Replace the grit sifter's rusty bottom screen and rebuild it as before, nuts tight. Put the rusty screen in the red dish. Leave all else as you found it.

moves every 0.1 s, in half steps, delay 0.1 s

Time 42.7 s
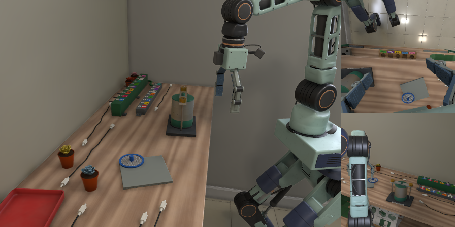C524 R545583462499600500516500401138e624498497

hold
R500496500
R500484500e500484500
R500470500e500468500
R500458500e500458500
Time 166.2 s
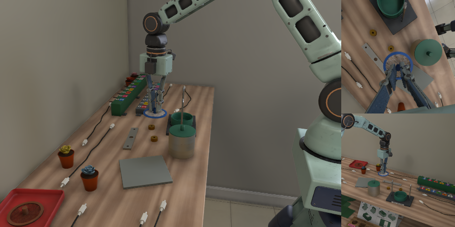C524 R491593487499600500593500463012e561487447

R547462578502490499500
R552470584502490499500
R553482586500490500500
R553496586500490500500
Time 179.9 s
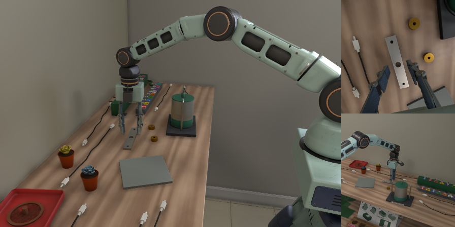C524 R464628496500600500600500495050e536524458

R500522500
hold
hold
R500500500500500500470
hold
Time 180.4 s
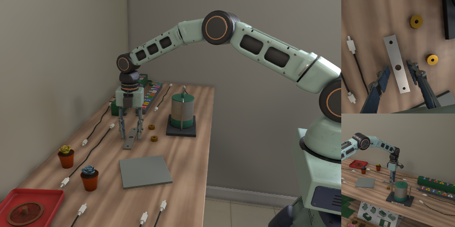C524 R464631496500600500600500495050e536526458

hold
hold
hold
hold
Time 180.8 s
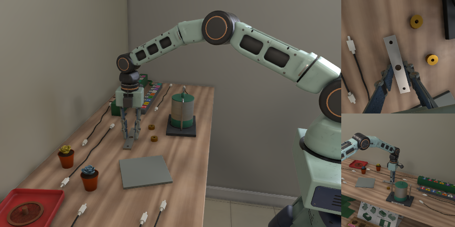C524 R464631496500600500600500496030e536526458

hold
hold
R508472504
R517442511
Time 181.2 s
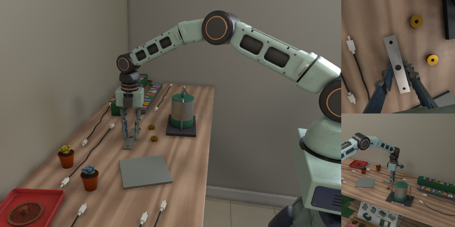C524 R464630496500600500600500496029e536524458

R534424521
R547422528
R557422533
R561424535
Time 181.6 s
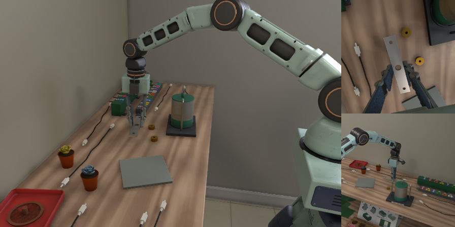C524 R472614501500600501600501495029e545511459

R562426537
R561426538
R562428537
R563432538
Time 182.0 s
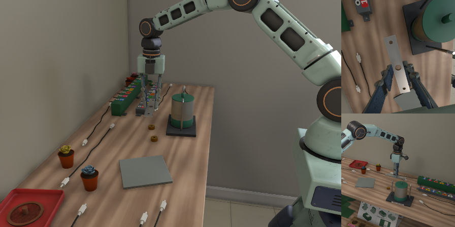C524 R486598509500600500600500495029e556500460

R570442543
R577456548500502500500
R584472550
R582488548
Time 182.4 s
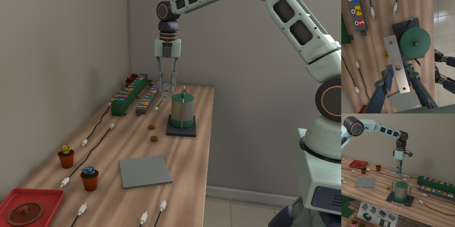C524 R502587519499600501600501495029e566493461

R565512540499500498500
R543528527
R522524513
hold
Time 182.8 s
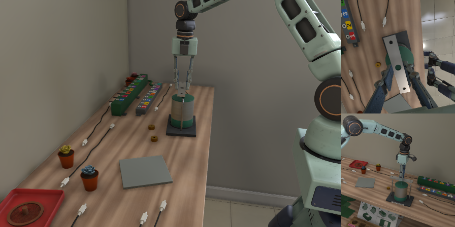C524 R514590526500600500600500494029e571493464

hold
hold
R500510500
R500520500
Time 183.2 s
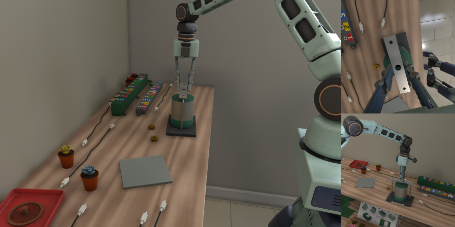C524 R515590526500600500600500494029e570493464

R500526500
R500522500
R499512498
R497506500
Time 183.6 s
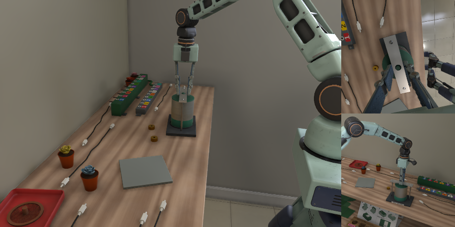C524 R515595526500600500600500495029e570494465

R499502498
hold
R502500499
R503500500
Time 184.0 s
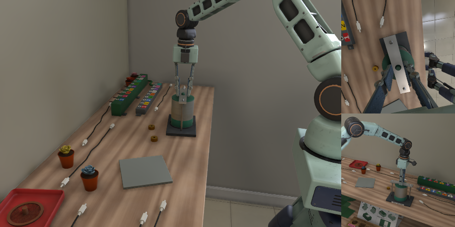C524 R515596526500600500600500495029e570494465

hold
R501500502
R498500501
R498502501
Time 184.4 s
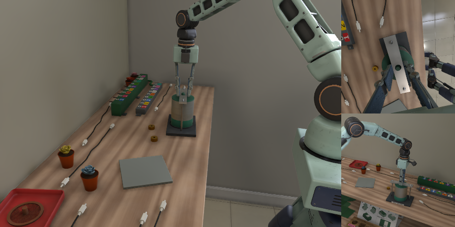C524 R515596526500600500600500495029e570494466

R499504498
R500508500
Re493500495
hold
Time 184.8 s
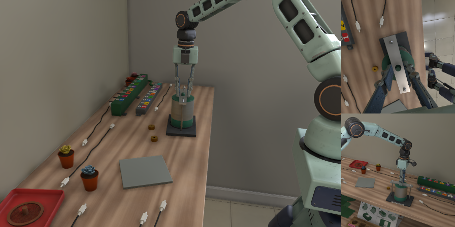C524 R515597526500600500600500494029e569494465

hold
hold
R502502499500500500519
R500500500
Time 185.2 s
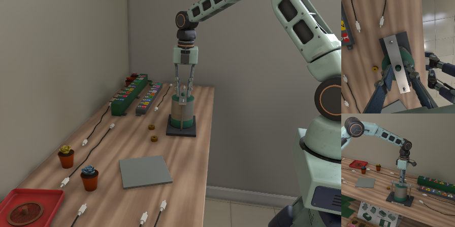C524 R515597526500600500600500494031e569494465

hold
hold
hold
R495472494500498500500
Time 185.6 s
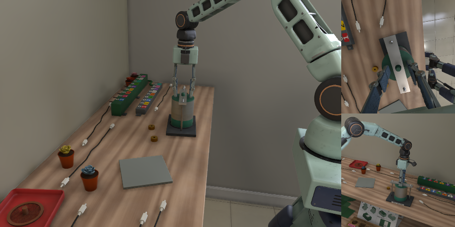C524 R515597526500600500600500494049e569494465

R486444483500496500500
R467444460500490500500
R447462437500484500497
R436484426500480500500
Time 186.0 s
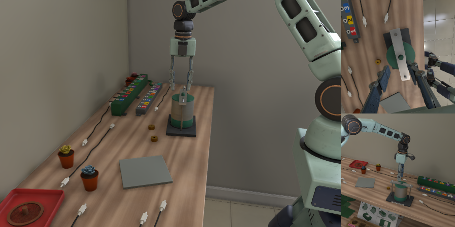C524 R508587518500600500600500502048e568490460

R434502425500478500500
R437528428500476500500
R446552436500476500500
R460576452500478500500
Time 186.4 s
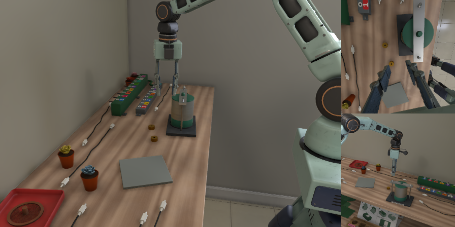C524 R495592503500600501598500519046e562491456

R470590465498478501500
R476598471498478501500
R477594475500480500500
R482582479500484500500
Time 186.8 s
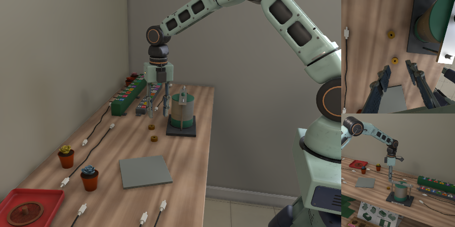C524 R489612496501600500594499535046e555499459

R487566485501486502500
R495538494500492503500
R499510498
hold
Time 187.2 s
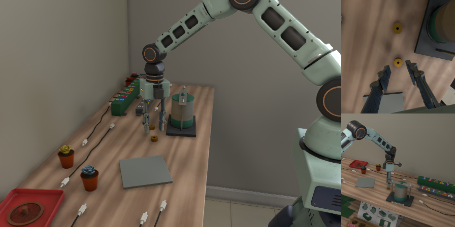C524 R487621494500600500591500541046e552503460

hold
R500518503
R500536503
R500542503
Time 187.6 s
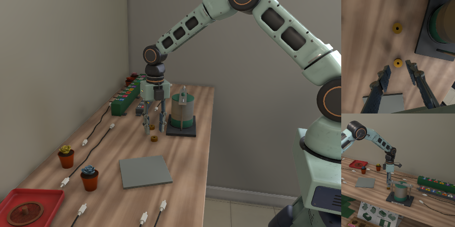C524 R487625494500600500591500541046e551505461

R498538501
R500522500
R500508500
hold
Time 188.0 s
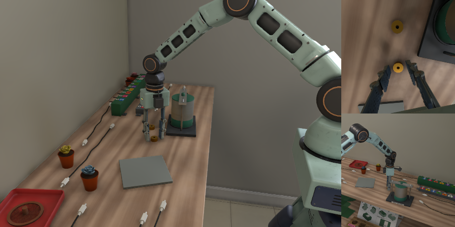C524 R487630494500600500591500541046e550508462

R500500500500500500473
hold
hold
hold
hold
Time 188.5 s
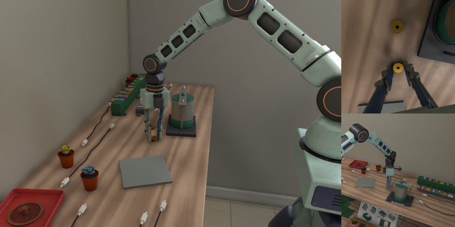C524 R487630494500600500591500541027e550508462

hold
hold
hold
R504468502500498500500
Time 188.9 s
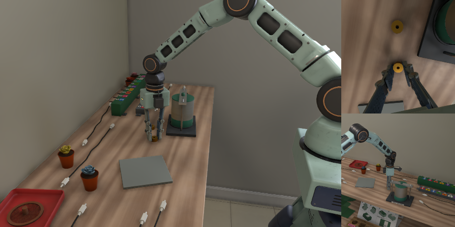C524 R487630494500600500591500541027e550508462

R509432505500496500500
R518408509500494500500
R523400512500492500500
R527394517499492498500
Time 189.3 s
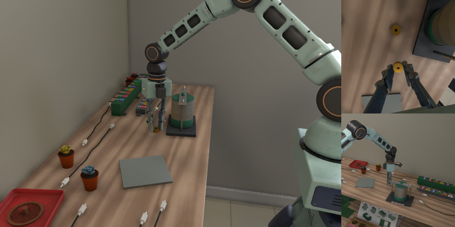C524 R489615496499600500590500544027e557498460

R531394518499494498500
R534400519499494498500e539458478
R542406522500492500500
R561432532500492500500
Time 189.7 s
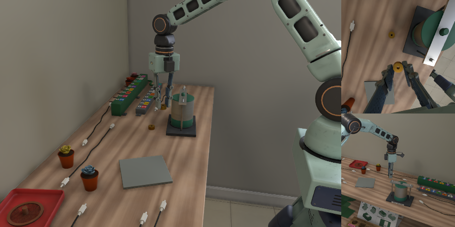C524 R497593500499600500587500548027e567488455

R578464544499494498500
R572502542499494498500
R553526529500494500500
R527522514
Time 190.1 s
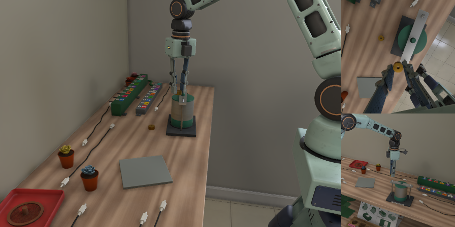C524 R511587508499600500585501553027e575485457

R508506504
R500500500
hold
R500502500
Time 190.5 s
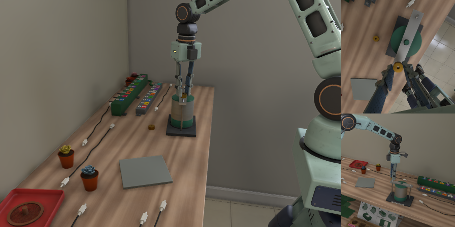C524 R514589509500600500584500554027e576485457

R500508500
R500514500
R500518500
R500518500
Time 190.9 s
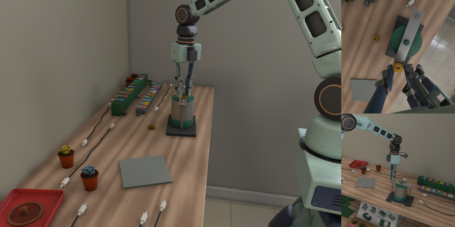C524 R514592509500600500584500554027e575485457

hold
hold
R500504500500546500500
R500504500500592497500
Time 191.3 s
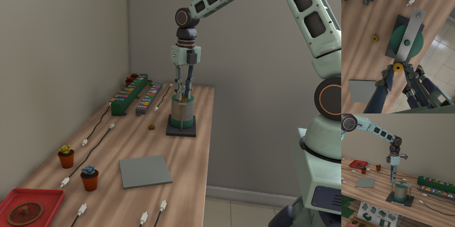C524 R514593509500600500587500550027e574486457

R500502500500610497500
R500502500499612498500
R500502500499612498500
R500500500500612497500
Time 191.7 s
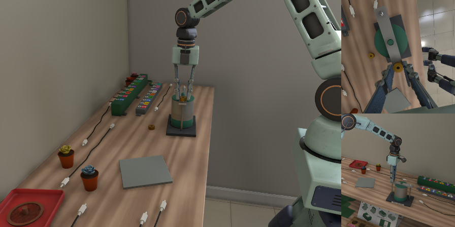C524 R514593509500600500596500472027e570485454

R500498500500614497500
R500496500500610497500
R500496500499610498500
R500494500499604498500
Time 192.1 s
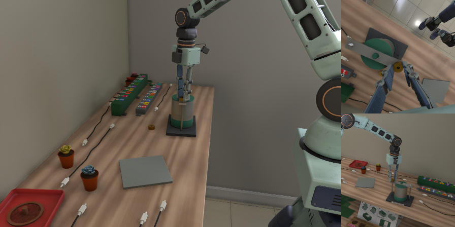C524 R514593509500600500543500410027e567485449

R500494500500566500500
R500494500500522500500
hold
hold
